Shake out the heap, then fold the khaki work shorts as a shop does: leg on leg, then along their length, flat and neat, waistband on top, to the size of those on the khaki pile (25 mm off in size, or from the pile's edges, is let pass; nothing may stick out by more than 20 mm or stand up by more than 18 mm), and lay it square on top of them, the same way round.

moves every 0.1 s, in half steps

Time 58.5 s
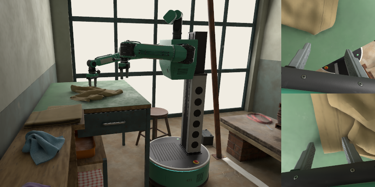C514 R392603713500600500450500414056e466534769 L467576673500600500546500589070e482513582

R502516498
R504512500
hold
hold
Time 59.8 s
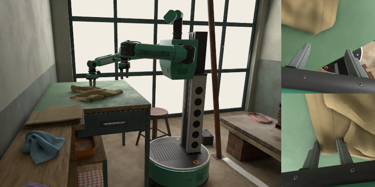C514 R391604712499600499450498414034e466535768 L467576673500600500546500589070e482513582

R506512504502500498490
R506512504504500498497
hold
hold
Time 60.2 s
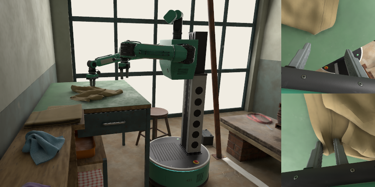C514 R391604712499600499450498414023e466535769 L467576673500600500546500589070e482513582

hold
R506512504502500496490
R506512504502500496490
R506512504502500498496
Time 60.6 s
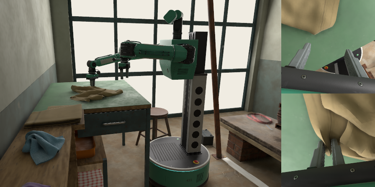C514 R391604712499600499450499413014e466535768 L467576673500600500546500589070e482513582

hold
hold
hold
R506512504504500498494
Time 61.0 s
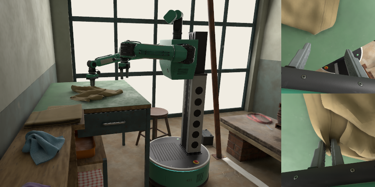C514 R392604712499600499450499413008e466535768 L467576673500600500546500589070e482513582

R506512504504500498494
R504512502
hold
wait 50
R500502504 L498500500
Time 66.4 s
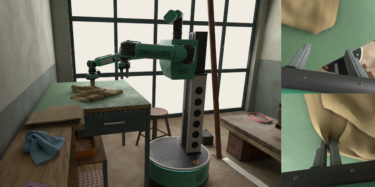C514 R392604712499600500450499413007e466535768 L467576673500600500546500589070e482513582

R496492506 L496500502
R489482507 L492502503
R485474509 L492502503
R481478511 L490504505
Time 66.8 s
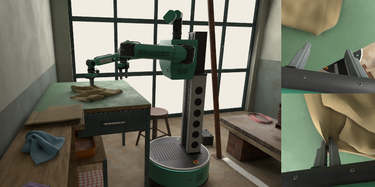C514 R389601714500600500450500413005e465533767 L465576674500600500546500589070e481513583

R477488513 L486504505500502500500
R471494514e490492473 L478506507
R467496516e486496467 L473508510500502500500
R465494518 L473508512
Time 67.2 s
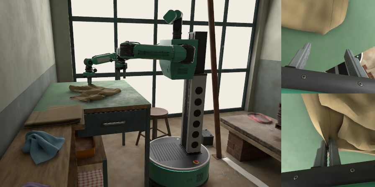C514 R383600717500600500450500413005e464532763 L460578676501600500547500588070e481514586

R465494520 L473508512500504502500
R463494520 L471508510
R465494518502500502500 L473508510
R469496516 L475506508502502500500
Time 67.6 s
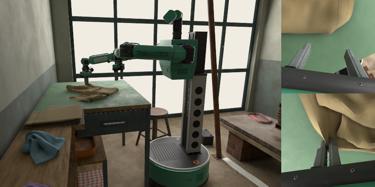C514 R375600721500600500450500413005e461533756 L454580679500600499548500587070e480516590

R473496514 L480504507
R481496511 L486504505500502500500
R490496505 L492502503500502502500
L498500502500502502500
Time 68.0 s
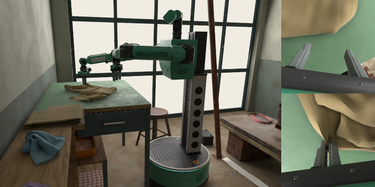C514 R370600724500600500450500413005e460533750 L450581680500600500550500587070e479517592

R502496500
hold
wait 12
L502498498
L500502502500500500488
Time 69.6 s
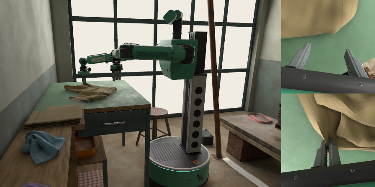C514 R370600724500600500450500413005e460533750 L450581680500600500550500586070e479517593

L493508514
L486520531500498500500
L476532553
L468540564500498500500
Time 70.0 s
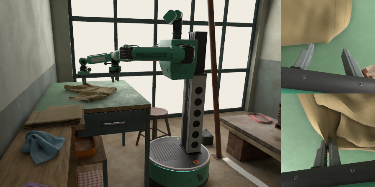C514 R370600724500600500450500413005e460533750 L445587688500600499549500587058e479520600

L465542568502498500500
L470538562502496500500
L477528549
L486518529
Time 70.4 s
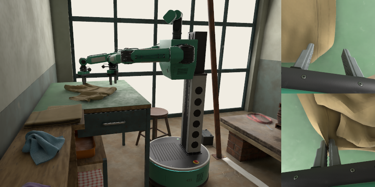C514 R370600724500600500450500413005e460533750 L439594700501600500548500588058e480526616

L495506512
L500500502
hold
hold
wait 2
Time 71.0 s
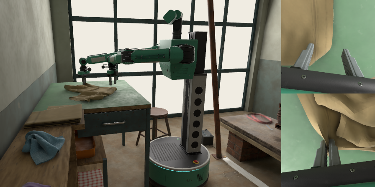C514 R370600724500600500450500413005e459533750 L439595701500600500548500588058e480526619

hold
L496510500500496500500
L492522503500492500500
L490532505500492502500
